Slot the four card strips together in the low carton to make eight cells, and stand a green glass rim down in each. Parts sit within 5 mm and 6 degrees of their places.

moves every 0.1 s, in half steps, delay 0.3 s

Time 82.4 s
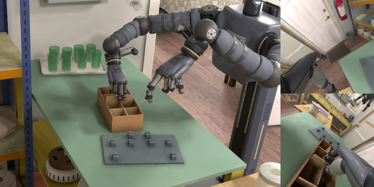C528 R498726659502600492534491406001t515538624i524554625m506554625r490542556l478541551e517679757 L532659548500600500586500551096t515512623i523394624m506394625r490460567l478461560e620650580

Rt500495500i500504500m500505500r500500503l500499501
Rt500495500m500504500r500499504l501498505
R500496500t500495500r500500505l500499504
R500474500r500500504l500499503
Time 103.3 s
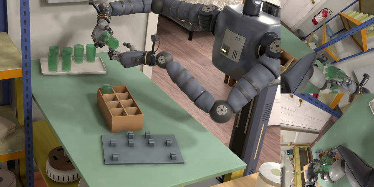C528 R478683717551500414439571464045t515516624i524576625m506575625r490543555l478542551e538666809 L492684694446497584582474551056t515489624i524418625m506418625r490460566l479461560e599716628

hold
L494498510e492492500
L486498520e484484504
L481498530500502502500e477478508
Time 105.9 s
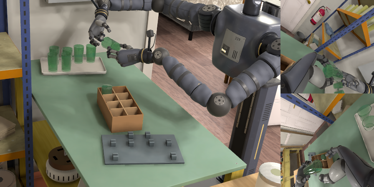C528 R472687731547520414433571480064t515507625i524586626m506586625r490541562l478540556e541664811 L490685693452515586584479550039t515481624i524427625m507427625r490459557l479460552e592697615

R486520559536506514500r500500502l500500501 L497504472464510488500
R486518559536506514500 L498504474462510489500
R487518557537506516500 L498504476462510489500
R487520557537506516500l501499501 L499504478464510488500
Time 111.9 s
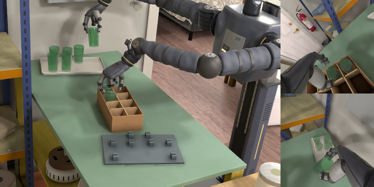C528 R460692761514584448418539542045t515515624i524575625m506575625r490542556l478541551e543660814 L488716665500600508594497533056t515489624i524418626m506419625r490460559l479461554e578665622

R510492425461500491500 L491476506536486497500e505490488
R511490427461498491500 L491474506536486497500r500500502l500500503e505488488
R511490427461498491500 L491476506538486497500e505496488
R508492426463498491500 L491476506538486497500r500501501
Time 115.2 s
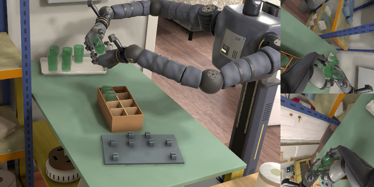C528 R468684704528500404432570480045t515515624i524575625m506575625r490543556l478541551e535668805 L473684686470497595568429519047t515485624i523421626m506423625r490460566l479461560e581680621

R500498500t502521497 Li500507500m501500500
Li500504500m500499500
Rt502516498i499492499m500492498 Lt501491499i500504499m500503499r500500499l500500499
R500500500t501505500i500497500m500497500 Lt501483498i499507498m499508498r500500497l500500497
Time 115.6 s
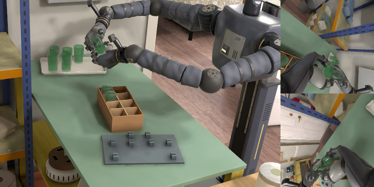C528 R468683704528500404432570480045t514515624i524575625m506575625r490543556l478541551e535668805 L473684686469497595568429519044t515486624i523427626m506427626r490460566l479461560e581680620

R500500502t500499500i500501500m500501500 Lt502478496i499510497m500511497
Rt500498500i500502500m500502500 Lr500500497l501500497
R499500504t500497500i500504500m500503500 L501498498t501485498i499509498m500508498r500500497l501499497
R496500517502500500500t500496500i500504500m500504500 L505498488r500500497
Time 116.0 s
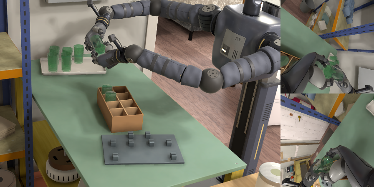C528 R468683704528500404432570480048t515513624i525576625m506576625r490543556l478541551e535668805 L473684686469497595568429519040t515483624i524428626m506428625r490460564l479461557e581680621

R490500533504500501500t500494500i500508500m500508500r500498503l500499503 L509500477496502501500r500500497l500500498
R485504549514498507500t500496500i499507500r500497504 L513502470485504498500r500500497l500500498
R480512561523496511500t500499500r500499505l501498506 L518502463474504496500
R478516567531494515500m500502500r500499503l500499503 L519502458468504494500
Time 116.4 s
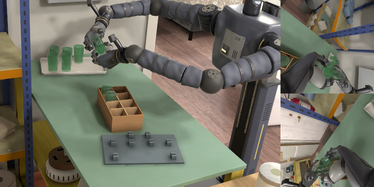C528 R466684708528501404432571481057t514509624i525581625m506581625r490542557l478541551e536668806 L474684683470498595568429520040t515484624i524429625m506428625r490460560l479460554e582680619

R479518567535494516500 L519504458463504493500m500507498r499499498l500499498
R479518565535494516500r500500502l500500502 L519504460461504493500e503448479
R479520565535494516500r500500502 L519504460461506493500
R478518563535494518500t501500500r500500502 L520504462461506493500r500498499l500499499
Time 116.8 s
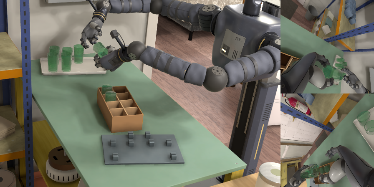C528 R462688722530524408425566493063t514508624i524586625m506586625r490540562l478539556e537666807 L478686675473521594566433534040t515484624i524429625m506428625r490460558l479460552e584672613

R478518563537494518500r500500502l501500502 L520504462461506493500
R478520563537494516500r500500502 L520504462461504493500
R480520563535494516500r500500502 L520504462461504493500
R480520563535494516500 L520504462461506493500
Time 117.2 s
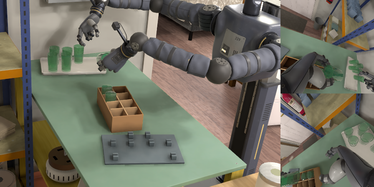C528 R458692734530547417419558504063t515508624i524586625m506586625r490540564l478539558e537665808 L482688668478545587564440548040t515484624i524429625m506428625r490458556l478459551e584665611

R480520563535494516500 L520504462461506493500
R480520561535494518500 L520506464461506493500
R480520563537494518500 L520506464461504493500e501460504
R480520563537494516500e501492504 L518506465461504493500
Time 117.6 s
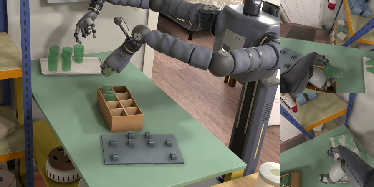C528 R452698751526573437411544514063t515508624i524586625m506586625r490540566l479539559e537664808 L487690657484572568564455563040t515484624i524429625m506428625r490458556l478458551e585655609

R480522561535494516500 L518506465461506493500
R480522561535494518500 L518508465461506493500
R482524560535494518500 L520508464461504493500
R482522560535494516500 L520508466461504493500
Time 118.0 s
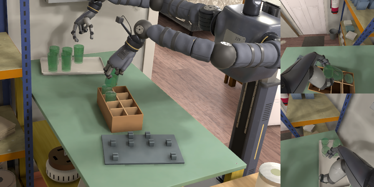C528 R448703763519588457406530519063t515508624i524586625m506586625r490540566l479539559e537663808 L490692650489587548564469570040t515484624i524429625m506428625r490458556l478458551e585649610

R482524560535494516500 L519508467461506493500
R481528558533494517500 L519510467463506493500
R484530551530494513500 L517514467468504494500
R491536531519498510500 L511526479476502496500
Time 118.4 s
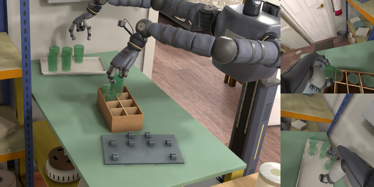C528 R443708778509598482403512520063t515508624i524586625m506586625r490540566l479539559e539663810 L495694641495598521565487574040t515484624i524429625m506428625r490458556l478458551e586644611

R497540513507500504500 L506536490
R500528502502500501500 L503528497496500499500e499502502
Le499498502
L500500500
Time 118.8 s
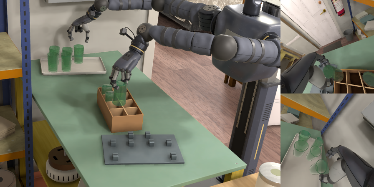C528 R440716787500600499402500518063t515508624i524586625m506586625r490540566l479539559e540664811 L498699635500600501567500574040t515484624i524429625m506428625r490458556l478458551e585643612

hold
R500500500
hold
R500502500 L500500500
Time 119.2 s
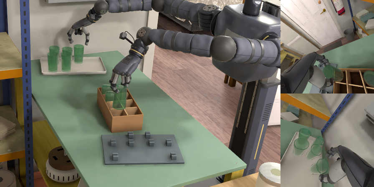C528 R440718787500600500402500518063t515508624i524586625m506586625r490540566l479539559e540664811 L498701634500600500567500574040t515484624i524429625m506428625r490458556l478458551e585644612

R502510500 L500508500
R502522500 L500520500502500500500
R500534500 L498530500
R498540500t500504500i500496500m500496500 L498534499
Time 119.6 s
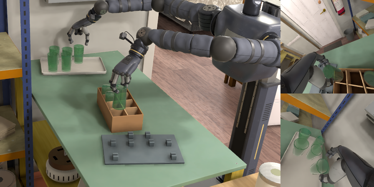C528 R440718787500600500402500518063t515508624i524586625m506586625r490540566l479539559e540664811 L498702634500600500567500574040t515484624i524429625m506428625r490458556l478458551e585644612

R500528500t500505500i500495500m500495500 L500528500
R500512500t500505500i500495500m500495500 L502518500
R502502500t500504500i500495500m500495500 L502508500
Rt500504500i500495500m500495500
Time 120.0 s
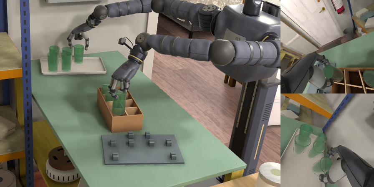C528 R440726787500600500402500518060t515509624i524584625m506584625r490540566l479539559e540666810 L497708634500600501567499574040t515484624i524429625m506428625r490458556l478458551e584647612

Rt500504500i500495500m500495500 L500500500
Rt500499500i500495500m500495500
Rt500504500i500498500m500499500
Rt500512499i500496500m500496499r500500498l500500498
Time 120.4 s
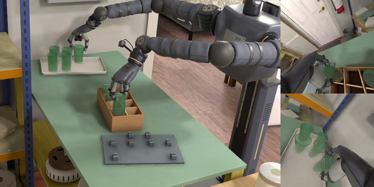C528 R440727787500600500402500518048t515514624i524577626m506577625r490540566l479539559e539666810 L498710634500600501567499574040t515484624i524429625m506428625r490458556l478458551e584649612

R500496500t501521497i499493499m500494498r500500497 L500510500
R500490500t501521496i499491498m500492497l501500497 L500530500
R500476500t502522496i499488498m500489497r500500497 L500552500e497520503
R502456500r500500497l501501498 L502566500e493526506
R502430500l500500498 L502560500
